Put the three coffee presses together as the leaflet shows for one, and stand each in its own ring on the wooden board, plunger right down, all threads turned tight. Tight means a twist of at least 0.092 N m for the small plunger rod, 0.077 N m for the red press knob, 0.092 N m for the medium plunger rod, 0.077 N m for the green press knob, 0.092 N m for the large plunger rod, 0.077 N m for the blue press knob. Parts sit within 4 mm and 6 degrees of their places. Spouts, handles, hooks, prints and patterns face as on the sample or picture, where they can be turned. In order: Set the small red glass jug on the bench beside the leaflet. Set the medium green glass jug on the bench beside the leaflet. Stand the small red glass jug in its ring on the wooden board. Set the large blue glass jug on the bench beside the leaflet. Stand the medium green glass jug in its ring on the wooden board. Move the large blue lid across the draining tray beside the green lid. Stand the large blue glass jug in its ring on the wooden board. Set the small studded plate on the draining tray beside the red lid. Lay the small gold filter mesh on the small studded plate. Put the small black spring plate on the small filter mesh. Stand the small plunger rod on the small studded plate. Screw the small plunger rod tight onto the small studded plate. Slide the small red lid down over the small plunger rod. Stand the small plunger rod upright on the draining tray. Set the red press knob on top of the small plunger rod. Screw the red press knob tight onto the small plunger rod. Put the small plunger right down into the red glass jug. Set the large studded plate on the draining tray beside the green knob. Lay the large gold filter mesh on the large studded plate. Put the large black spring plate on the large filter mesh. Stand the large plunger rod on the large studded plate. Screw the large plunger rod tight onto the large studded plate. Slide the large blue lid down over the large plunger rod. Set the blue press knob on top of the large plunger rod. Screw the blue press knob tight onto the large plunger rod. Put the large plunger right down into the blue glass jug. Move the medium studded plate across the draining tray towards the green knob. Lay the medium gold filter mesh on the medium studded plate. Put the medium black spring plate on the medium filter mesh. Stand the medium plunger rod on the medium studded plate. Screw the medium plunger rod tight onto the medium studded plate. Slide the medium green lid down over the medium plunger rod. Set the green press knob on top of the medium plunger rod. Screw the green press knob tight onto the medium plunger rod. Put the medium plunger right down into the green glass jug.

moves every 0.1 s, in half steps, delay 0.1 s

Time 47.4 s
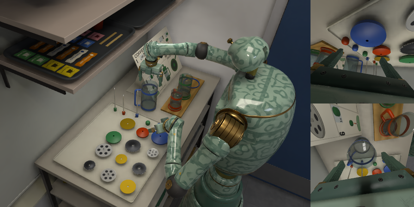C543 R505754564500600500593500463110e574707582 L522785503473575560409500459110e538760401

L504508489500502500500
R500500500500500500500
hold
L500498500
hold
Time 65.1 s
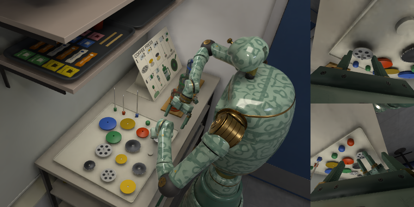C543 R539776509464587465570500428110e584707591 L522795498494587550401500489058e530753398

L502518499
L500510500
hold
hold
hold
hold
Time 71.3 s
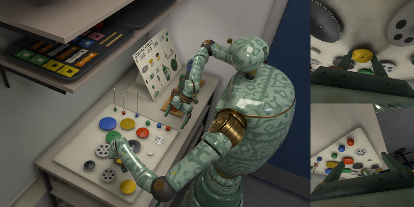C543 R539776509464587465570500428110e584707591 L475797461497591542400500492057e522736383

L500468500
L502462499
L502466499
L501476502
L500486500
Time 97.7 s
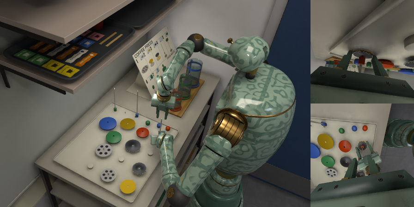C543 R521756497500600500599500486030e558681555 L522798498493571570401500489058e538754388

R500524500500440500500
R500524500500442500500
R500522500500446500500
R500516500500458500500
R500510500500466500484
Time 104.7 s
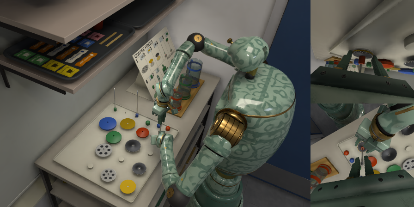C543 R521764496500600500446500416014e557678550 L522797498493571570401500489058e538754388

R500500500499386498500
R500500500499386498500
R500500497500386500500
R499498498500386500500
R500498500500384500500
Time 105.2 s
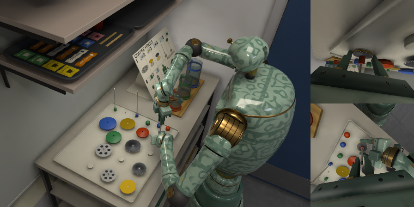C543 R521764496500600500545500411014e557688555 L522797498493571570401500489058e538754388

R500500500500386500500
R502500499500386500500
R500500500500386500500
R500500500500386500500
R500500500500386500500
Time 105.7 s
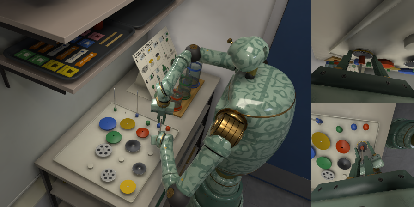C543 R521764496500600500600500495014e557698557 L522797498493571570401500489058e538754388

R502498499500386500500
R502498499500384500500
R500498500501386502500
R500500500501386502500
R500500500500386500500
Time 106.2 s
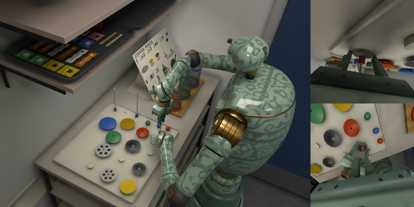C543 R521764496500600500555500584014e558706558 L522797498493571570401500489058e538754388

R500500500500386500500
R500498500500386500500
R502498499500386500500
R502500499500386500500e507536489
R500500500501386502500
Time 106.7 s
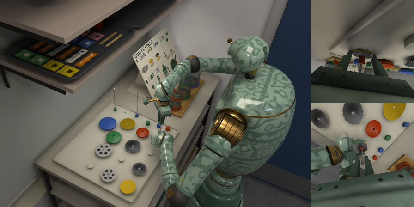C543 R521764496500600499455501589014e560714557 L522797498493571570401500489058e538754388

R500500500501386502500
R500500500502392499500
R500500500502432499500
R500498500500474500500
hold
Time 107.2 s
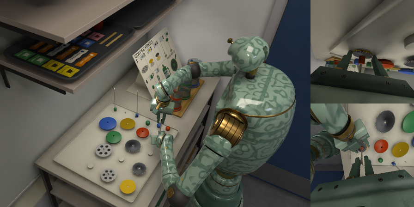C543 R521764496500600500402500519014e561722554 L522797498493571570401500489058e538754388

R502500499500500500487
R502500499
hold
hold
R498498501501508502500
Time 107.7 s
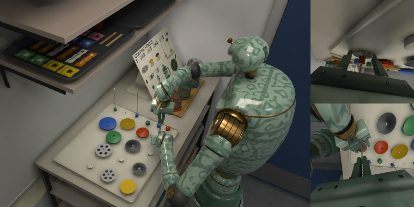C543 R521764496501600500401501517005e561722554 L522797498492571570401500489058e538754388

R500500500501548502500e498494504
R500500500500590503500
R501500502500610503500
R501500502498614501500
R500500500500614500500
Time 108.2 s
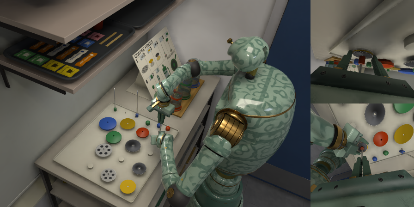C543 R521764496500600500424500565005e560718556 L522797498492571570401500489058e538754388

R502500499500614500500e495472504
R502500499501614502500
R502500499500614500500
R502500499500614500500
R502500499500614500500
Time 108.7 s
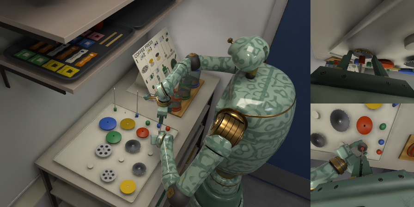C543 R521764496500600500518500598005e559709557 L522797498493571570401500489058e538754388

R502502499500614500500
R502502499498614501500
R502502499498614501500
R502502499498614501500
R502502499500614500500e498474497
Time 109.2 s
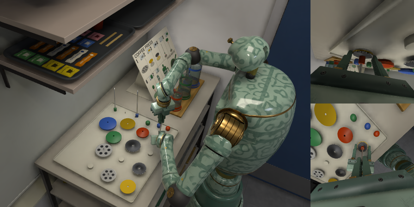C543 R521764497500600500594500534005e558700557 L522797498492571570401500489058e538754388

R500502500500614500500
R500502500500614500500
R500504500501616502500
R502504499501614502500
R500504500500614500500
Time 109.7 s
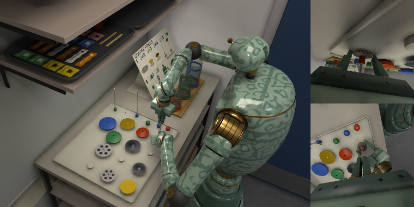C543 R521764496500600500577500436005e557691556 L522797498493571570401500489058e538754388

R501504502500614500500
R501504502500614500500
R503504500502614499500
R502504499502614499500
R502504499503614500500
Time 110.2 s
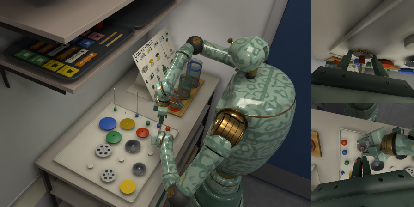C543 R521764496500600499483499401005e557682552 L522797498493571570401500489058e538754388

R501504502501614502500
R501504502501614502500
R501504502502608499500
R501504502502568499500
hold
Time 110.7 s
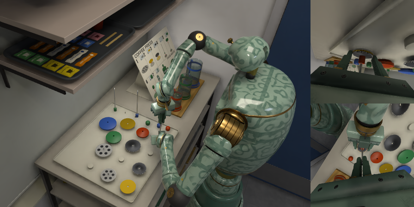C543 R521764496500600499407500463005e558672546 L522797498493571570401500489058e538754388

hold
hold
R501504502503498500510
R501504502503500500509
hold
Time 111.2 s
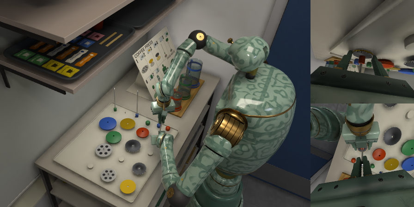C543 R521764496500600500403500475015e558671545 L522797498493571570401500489058e538754388

R500500500500498500500
R502498499500474500500
R502498499499430498500
R502500499499396498500
R498500501500386500500
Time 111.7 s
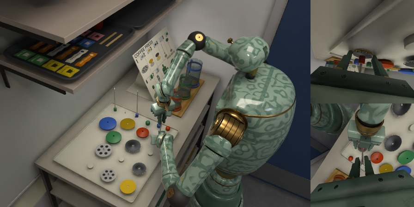C543 R521764496500600500417500445014e557673546 L522797498493571570401500489058e538754388

R500498500500386500500
R500498500500386500500
R502500499499386498500
R500500500499386498500
R500500500500386500500
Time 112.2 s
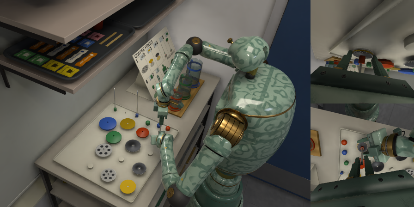C543 R521765496500600499506499400014e557684553 L522797498493571570401500489058e538754388

R500498500500386500500
R500498500500386500500
R500500500500386500500
R500500500500386500500
R500500500500386500500
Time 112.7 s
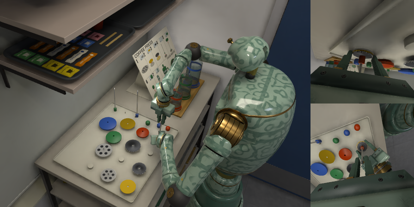C543 R521765497500600500589500455014e557694557 L522797498493571570401500489058e538754388

R502500499500386500500
R502500499501384502500
R499498498501384502500
R499498498500386500500
R500498500500388500500
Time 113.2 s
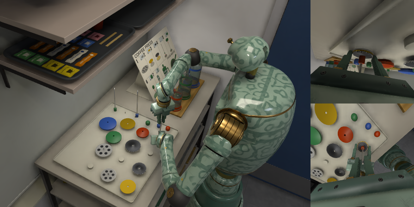C543 R521764496500600500584500555014e558703558 L522797498493571570401500489058e538754388

R500500500500386500500
R500500500502386499500
R502500499502386499500
R502498499500386500500
R502498499500386500500
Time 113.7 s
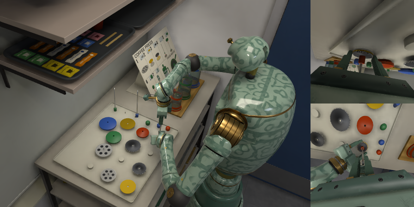C543 R521765496501600500495500600014e559711557 L522797498493571570401500489058e538754388

R500500500500386500500
R500500500500386500500e508538491
R500500500500386500500
R500498500500384500500
R500498500500410500500
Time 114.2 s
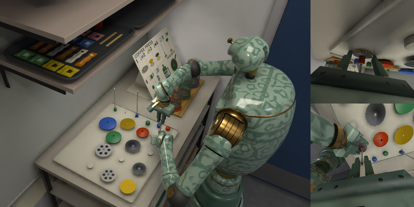C543 R521765496500600500411500546014e561720555 L522797498493571570401500489058e538754388

R500500500500456500500
hold
hold
R501498502501500502486
hold
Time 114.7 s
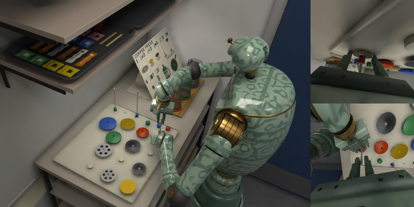C543 R521765496500600500402500517014e562722554 L522797498493571570401500489058e538754388

hold
R500500500
R500500500500526500500
R500500500498570501500
R500500500498602501500
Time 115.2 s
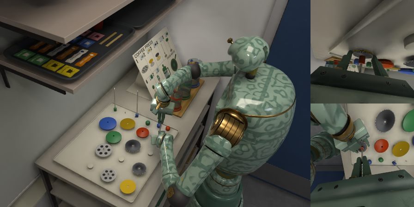C543 R521765496501600500405501530005e561722554 L522797498492571570401500489058e538754388

R502500499500612503500e495476509
R502500499501614502500
R500500500500614500500
R500500500500614500500
R502500499501614502500
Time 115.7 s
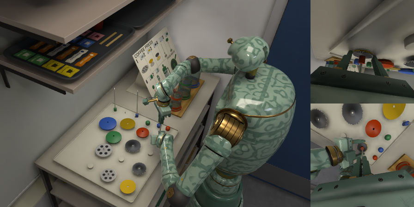C543 R521764497501600500476500597005e560714557 L522797498493571570401500489058e538754388

R502500499501614502500
R502502499500614500500e497474502
R502502499498614501500
R502502499498616501500
R502502499500614500500
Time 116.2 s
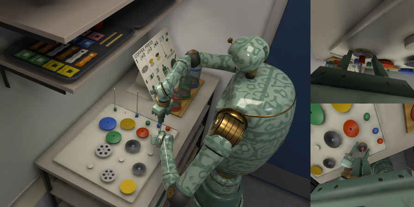C543 R521764497500600500572500569005e558705557 L522797498493571570401500489058e538754388

R502502499500614500500
R502502499498614501500
R502502499498616501500
R500504500500614500500
R500504500500614500500
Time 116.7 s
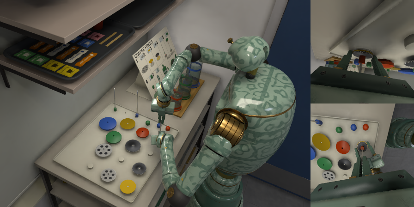C543 R521764497500600500596500472005e557696557 L522797498492571570401500489058e538754388

R500504500501614502500
R502504499501614502500
R502504499500614500500
R500504500500614500500
R501504502502614499500
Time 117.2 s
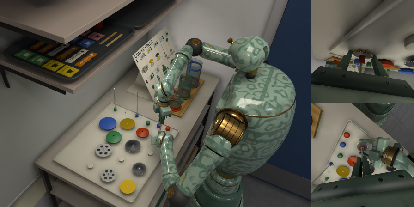C543 R521764496500600499524500403005e557687554 L522797498493571570401500489058e538754388

R501504502502614499500
R503506500502614499500
R503506500501616502500
R501506502501614502500
R501506502503614500500
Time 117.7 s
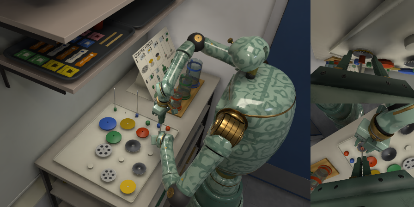C543 R521764496500600499428499430005e557677549 L522797498492571570401500489058e538754388

R501506502502588499500
R501506502502544499500
hold
hold
R501504502502498499510
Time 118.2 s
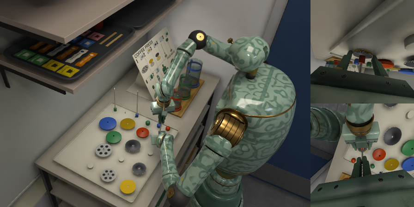C543 R521764496500600499403500475005e558671545 L522797498493571570401500489058e538754388

R501504502502498499509
hold
hold
hold
hold
R502500499500492500500
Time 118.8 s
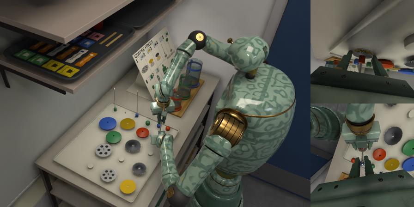C543 R521765497500600500403500474014e558671545 L522797498493571570401500489058e538754388

R502500499500454500500
R500498500500412500500
R500498500500390500500
R500500500499386498500
R500500500499384498500
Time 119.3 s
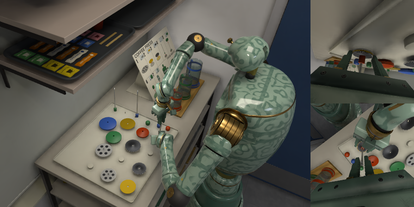C543 R521765496500600500438500422014e557676549 L522797498493571570401500489058e538754388

R500498500500386500500
R500498500500386500500
R502500499499386498500
R500500500499386498500
R500500500500386500500
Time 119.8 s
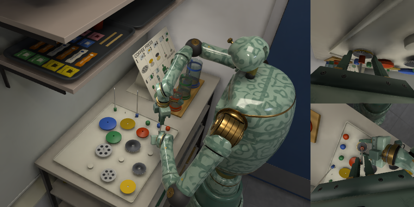C543 R521765496500600500536500407014e557687554 L522797498493571570401500489058e538754388

R500500500500386500500
R502498499500386500500
R500498500500386500500
R500500500500386500500
R499500498500386500500
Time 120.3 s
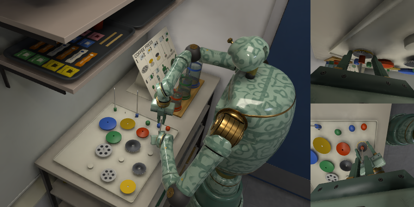C543 R521765497500600500599500484014e557697557 L522797498493571570401500489058e538754388

R500498497500384500500
R502498499500384500500
R500500500500386500500
R500500500500386500500
R500500500500386500500
